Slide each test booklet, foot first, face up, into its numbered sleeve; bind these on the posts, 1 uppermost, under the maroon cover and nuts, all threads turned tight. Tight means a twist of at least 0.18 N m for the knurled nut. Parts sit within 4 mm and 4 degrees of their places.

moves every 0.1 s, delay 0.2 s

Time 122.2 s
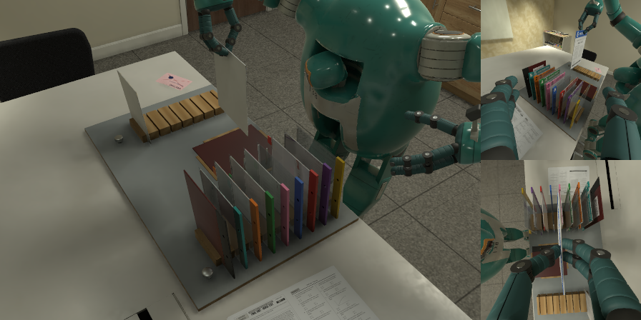C542 R492624484522590462414499449000t500494645i512507646m488507646e463603574 L579635417413527541540491591126t500575645i512426647m488426647e685615442

R535500463500501501500i500478487
R534500464
R531501467499501501500
R527501472e514491470
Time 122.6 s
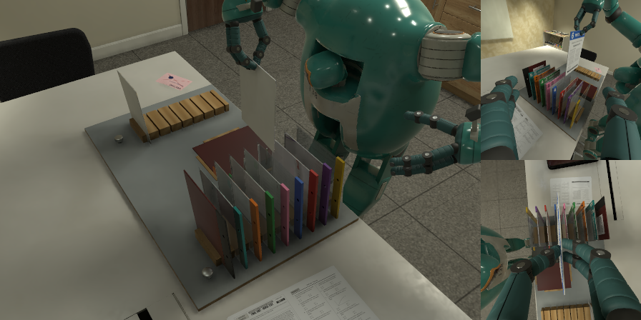C542 R507624467520590462413499451000t500494645i512507646m488507646e466600555 L578636417413527541540491591126t500575645i512426647m488426647e685614442

R519500481
R510500489
R504499494
R502499498
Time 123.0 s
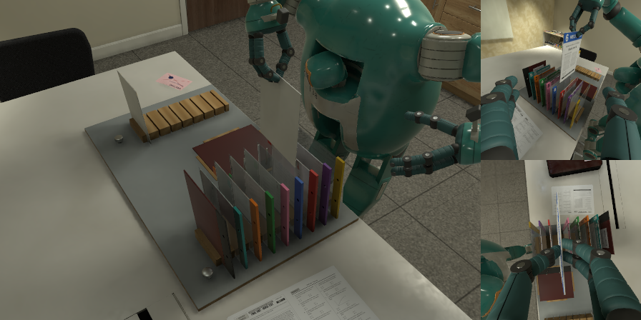C542 R518624457519590462413498451000t500494645i512507646m488507646e472596541 L579636417413527541540491591126t500575645i512426647m488426647e685615442

hold
hold
R500500500
hold
